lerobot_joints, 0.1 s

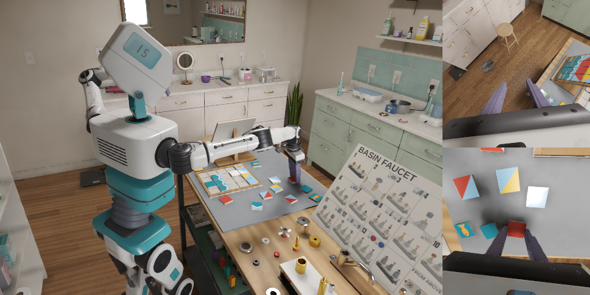R joints 98 35 -124 42 -71 68 42, 640 -445 39, 14 -11 -98, 62 78 0, 46. L joints 137 55 -102 101 95 -96 57, 503 320 370, 48 13 -87, 26 -97 0, 55. Torso joints 373. Base. Camera -624 -900 850, 72 52 -45, 59 -81 1
{"right_j1.pos": 97.5, "right_j2.pos": 35.4, "right_j3.pos": -123.8, "right_j4.pos": 42.4, "right_j5.pos": -70.6, "right_j6.pos": 67.9, "right_j7.pos": 42.2, "right_grip.pos": 36, "left_j1.pos": 137.4, "left_j2.pos": 55.2, "left_j3.pos": -102.2, "left_j4.pos": 100.9, "left_j5.pos": 95.4, "left_j6.pos": -96.1, "left_j7.pos": 57.4, "left_grip.pos": 43, "t1.pos": 373.1, "forward.pos": 0.0, "left.pos": 0.0, "turn_left.pos": 0.0}

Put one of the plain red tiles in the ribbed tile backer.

{"right_j1.pos": 102.6, "right_j2.pos": 38.2, "right_j3.pos": -125.2, "right_j4.pos": 53.1, "right_j5.pos": -72.9, "right_j6.pos": 68.5, "right_j7.pos": 48.7, "right_grip.pos": 28, "left_j1.pos": 137.4, "left_j2.pos": 55.2, "left_j3.pos": -102.2, "left_j4.pos": 100.9, "left_j5.pos": 95.4, "left_j6.pos": -96.1, "left_j7.pos": 57.4, "left_grip.pos": 43, "t1.pos": 373.1, "forward.pos": 0.0, "left.pos": 0.0, "turn_left.pos": 0.0}
